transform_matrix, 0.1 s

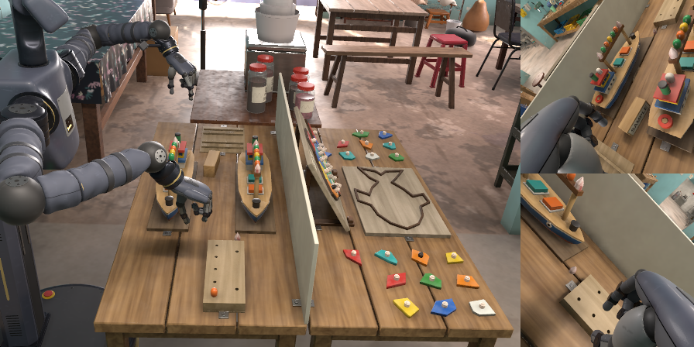R 478 -310 142, 1 0 -100, 98 18 1, 16, tips 16 25 124, 15 69 126, 6 43 74, -10 40 66, -22 39 60. L 435 312 243, 0 0 -100, -77 64 0, 47, tips 15 -4 124, 15 -89 125, 7 -43 74, -10 -40 66, -21 -39 59. Camera 467 -1463 914, 13 87 -48, 99 -11 6
right matrix: -0.182 0.983 0.008 0.478 0.983 0.182 0.003 -0.310 0.002 0.008 -1.000 0.142; gripper: 0.016; thumb: 0.016 0.025 0.124; index: 0.015 0.069 0.126; middle: 0.006 0.043 0.074; ring: -0.010 0.040 0.066; little: -0.022 0.039 0.060
left matrix: -0.642 -0.767 0.002 0.435 -0.767 0.642 0.003 0.312 -0.004 0.000 -1.000 0.243; gripper: 0.047; thumb: 0.015 -0.004 0.124; index: 0.015 -0.089 0.125; middle: 0.007 -0.043 0.074; ring: -0.010 -0.040 0.066; little: -0.021 -0.039 0.059

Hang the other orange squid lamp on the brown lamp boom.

right matrix: -0.181 0.983 0.010 0.489 0.983 0.181 0.001 -0.358 -0.001 0.010 -1.000 0.130; index: 0.016 0.069 0.126; little: -0.021 0.039 0.060
left matrix: -0.642 -0.767 0.002 0.435 -0.767 0.642 0.004 0.312 -0.004 0.001 -1.000 0.242; gripper: 0.046; ring: -0.010 -0.041 0.065
